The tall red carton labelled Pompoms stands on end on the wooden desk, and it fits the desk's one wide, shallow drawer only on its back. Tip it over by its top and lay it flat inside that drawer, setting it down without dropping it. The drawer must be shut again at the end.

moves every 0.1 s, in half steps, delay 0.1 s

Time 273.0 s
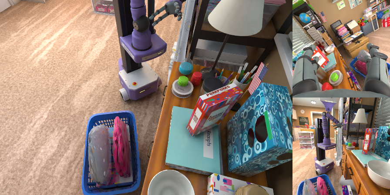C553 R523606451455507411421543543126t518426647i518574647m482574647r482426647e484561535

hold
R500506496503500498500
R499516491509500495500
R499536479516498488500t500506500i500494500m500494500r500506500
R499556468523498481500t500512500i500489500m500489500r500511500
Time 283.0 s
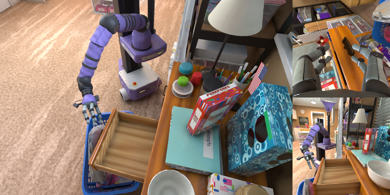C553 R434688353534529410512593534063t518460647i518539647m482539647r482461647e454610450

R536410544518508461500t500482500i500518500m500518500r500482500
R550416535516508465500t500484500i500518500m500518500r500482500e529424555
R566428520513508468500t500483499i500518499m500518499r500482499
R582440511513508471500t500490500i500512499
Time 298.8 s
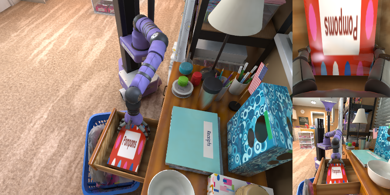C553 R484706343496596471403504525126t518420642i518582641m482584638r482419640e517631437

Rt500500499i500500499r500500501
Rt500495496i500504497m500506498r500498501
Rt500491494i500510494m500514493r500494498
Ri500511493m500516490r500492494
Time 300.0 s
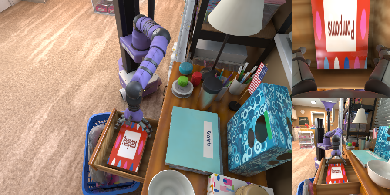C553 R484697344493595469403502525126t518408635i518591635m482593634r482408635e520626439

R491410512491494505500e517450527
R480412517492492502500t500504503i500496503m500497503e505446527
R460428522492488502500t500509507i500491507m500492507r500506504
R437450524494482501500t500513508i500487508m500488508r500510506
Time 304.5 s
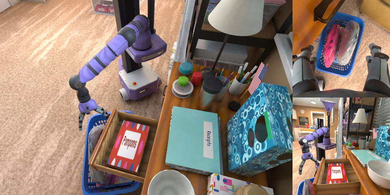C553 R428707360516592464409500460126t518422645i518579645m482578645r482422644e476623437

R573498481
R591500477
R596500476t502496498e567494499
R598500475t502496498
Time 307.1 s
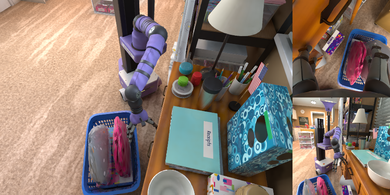C553 R495705344516592464409500459126t519418642i518579645m482578645r482422644e515622439

R447466540t500503502
R442464543t499504502e489458516
R445466541
R455472534
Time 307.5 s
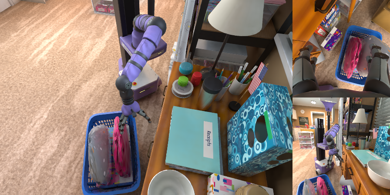C553 R484698353516592464409500460126t518421644i518579645m482578645r482422644e513613443

R466478525
R480486517
R493494507
hold
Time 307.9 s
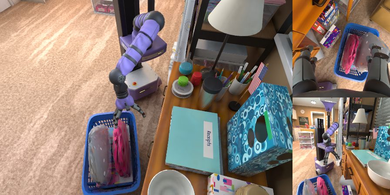C553 R478694358516592464409500460126t518421644i518579645m482578645r482422644e511607445

hold
hold
hold
hold
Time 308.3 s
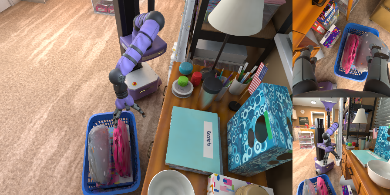C553 R478694357516592464409500460126t518421644i518579645m482578645r482422644e511607445

hold
hold
hold
hold
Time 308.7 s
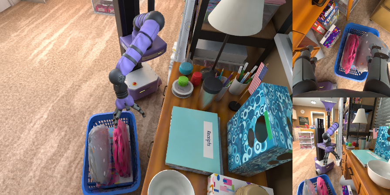C553 R478694357516592464409500460126t518421644i518579645m482578645r482422644e511607445

done
